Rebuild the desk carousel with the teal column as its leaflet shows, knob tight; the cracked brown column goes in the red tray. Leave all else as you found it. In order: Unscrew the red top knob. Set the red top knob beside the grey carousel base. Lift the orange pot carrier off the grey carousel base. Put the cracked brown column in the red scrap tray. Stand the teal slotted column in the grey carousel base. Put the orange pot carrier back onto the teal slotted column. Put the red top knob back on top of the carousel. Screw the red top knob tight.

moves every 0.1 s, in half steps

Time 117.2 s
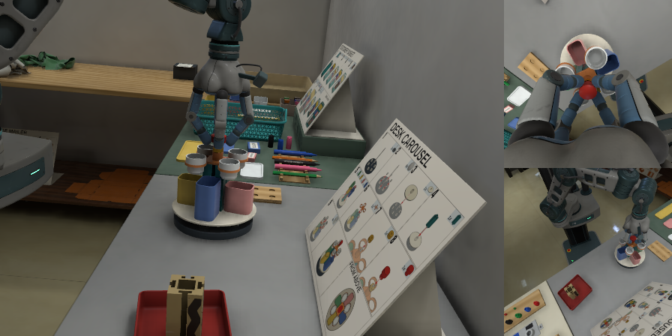C520 R489572492500600500400500491026t500477657i523500658m500522657r477500657e429492454

R500500500500590500500r519500491e499504498
R500500500500610500500t500513494i478500489m500480490r520500490
R500500500500614500500t500514493i476500488m500478488r523500488
R500500500500614500500t500515493i475500487m500477487r524500487
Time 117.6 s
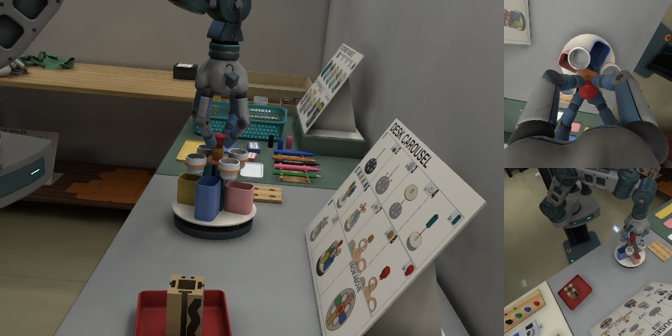C520 R489572492500600500414500551026t500477657i522500658m500522657r477500657e429492454

R500500500500614500500
R500500500500614500500
R500500500500614500500e499504498
R500500500500614500500
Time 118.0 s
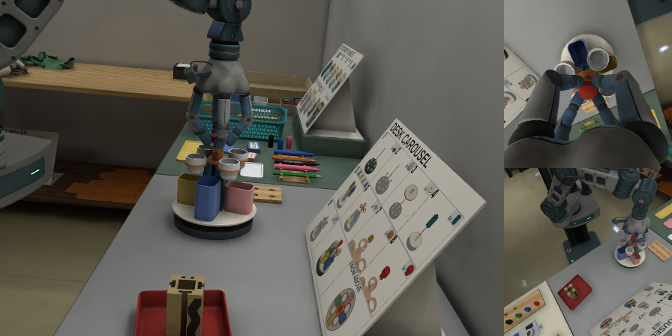C520 R489572492500600500491500600026t500477657i522500658m500522657r478500657e429492454

R500500500500614500500
R500500500500614500500
R498500501500614500500
R498500501502614499500
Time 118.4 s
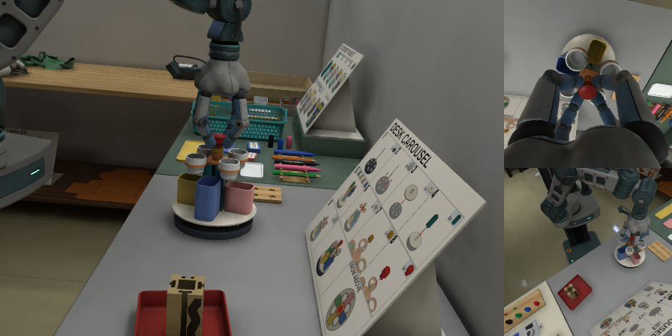C520 R489572492500600500560500580026t500477657i522500658m500522657r478500657e429491455

R498500501500614500500
R498500501500614500500e500504500
R498500501500614500500
R498500501500614500500
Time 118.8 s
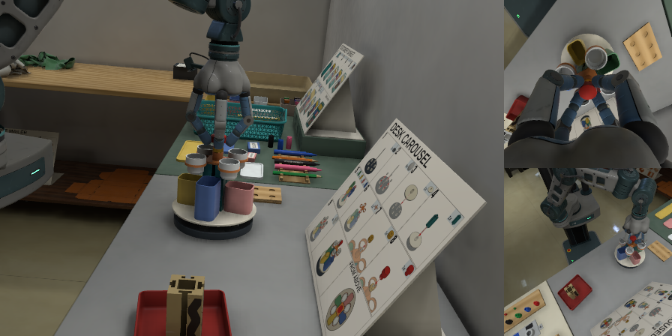C520 R489572492500600500600500499026t500477657i522500658m500522657r478500657e429491454

R500500500500610500500
R498500501500590500500
R498500501500570500500
R498500501500558500500
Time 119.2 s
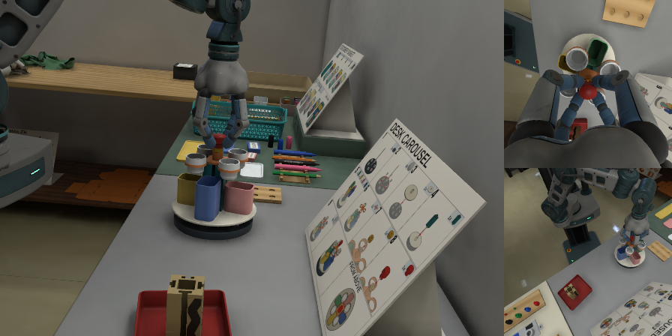C520 R489572492500600500577500436026t500477657i522500658m500522657r478500657e429490455

R498500501500556500500
R498500501500556500500
R498500501500556500500
R498500501500556500500
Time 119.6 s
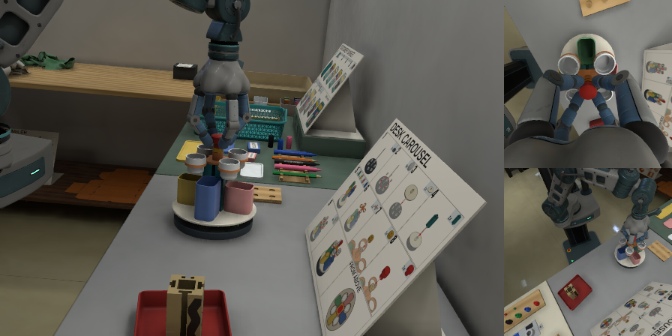C520 R489572492501600500545500411026t500477657i522500658m500522657r478500657e429490455

R501500502500558500500e500504500
R501500502500558500500
R498500501500556500500
R501500502500556500500
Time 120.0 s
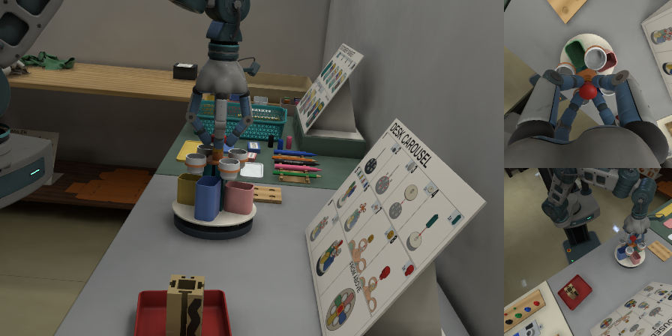C520 R489572492501600500510500400026t500477657i522500658m500522657r478500657e429490455

R501500502500558500500
R500500500500558500500
R500500500500556500500
R500500500500544500500
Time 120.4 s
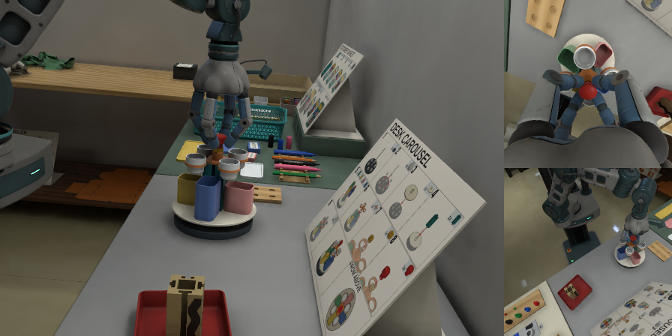C520 R489572492500600499465500406026t500477657i522500658m500522657r478500657e429490455

R501500502500530500500
R501500502500522500500
R500500500500498500500
hold
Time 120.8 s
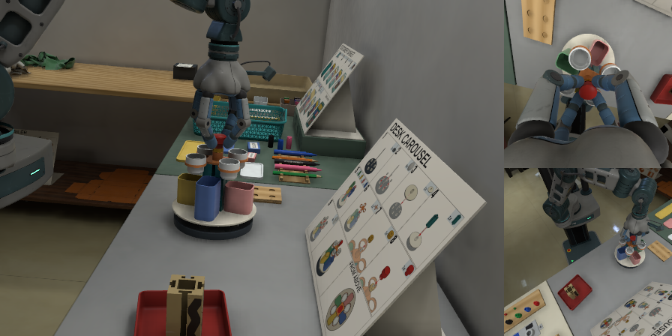C520 R489572492500600499455500411026t500477657i522500658m500522657r478500657e429489455

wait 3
Rt500513494i479499489m500479489r521499489
R500498500t500505498i491500496m500491496r509500496
Rt500499500i501500500m500501500r499500500
R500494500500498500500t500497500i503500500m500503500r497500500
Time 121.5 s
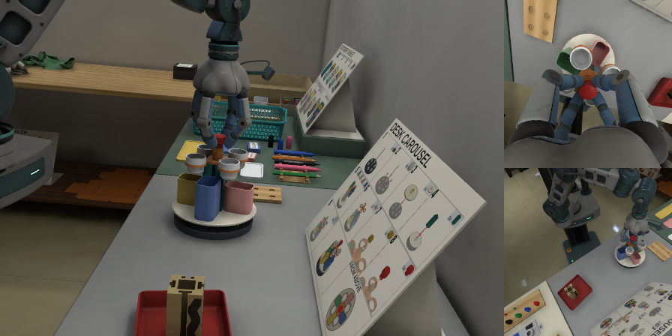C520 R489572492500600499457500410029t500476657i524500658m500524658r476500658e429489455

R500476500500480500500t500496500i504500500m500504500r496500500
R500454500501456502500t500499500m500501500r499500500
R500436500501430502500t500495500i506500500m500506500r494500500
R500428500500412500500t500483500i517500500m500517500r483500500
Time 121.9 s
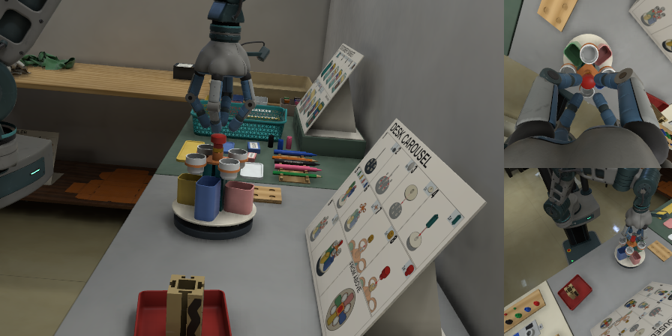C520 R489562492500600500494500400038t500471657i529500658m500528658r472500658e428488455

R500424500500402500500t500478500i522500500m500522500r478500500
R498426501500400500500m500518500r482500500
R500430500498404501500
R500438500498412501500e508508503
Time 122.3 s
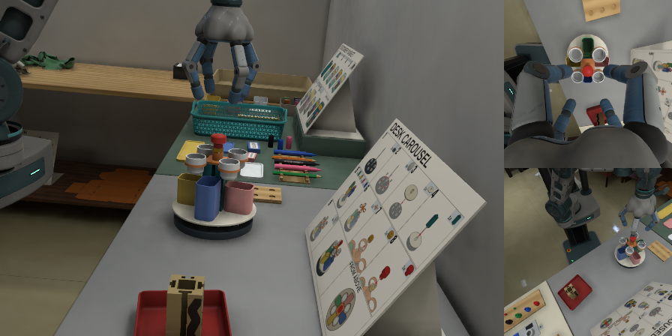C520 R489546492501600500561500421078t500451657i549500658m500548658r452500658e426486455

R500452500499432503500e511514500
R499470498500456500500e511508500
R500486500500478500500
hold
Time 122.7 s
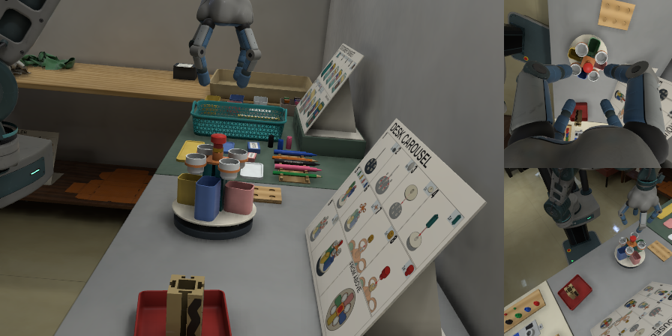C520 R489540492500600500581500441079t500451657i550500658m500549658r451500658e428487454

R500500500
hold
hold
hold
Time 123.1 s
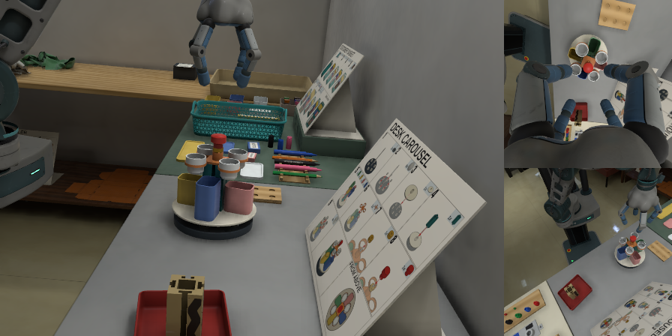C520 R489540492500600500581500441079t500451657i550500658m500549658r451500658e428487455

hold
hold
hold
hold
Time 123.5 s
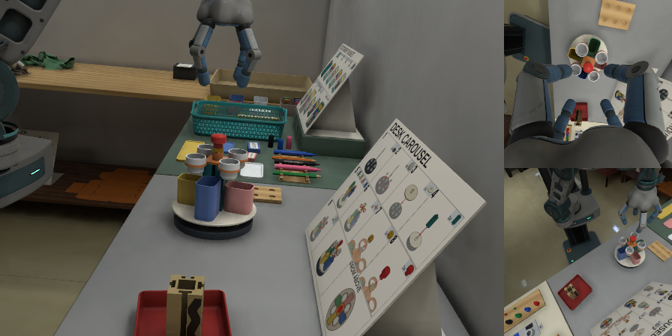C520 R489540492500600500581500441079t500451657i550500658m500549658r451500658e428487455

hold
hold
hold
hold
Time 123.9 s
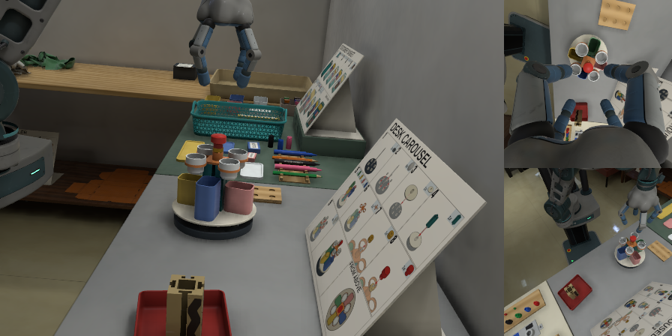C520 R489540492500600500581500441079t500451657i550500658m500549658r451500658e428487455

done
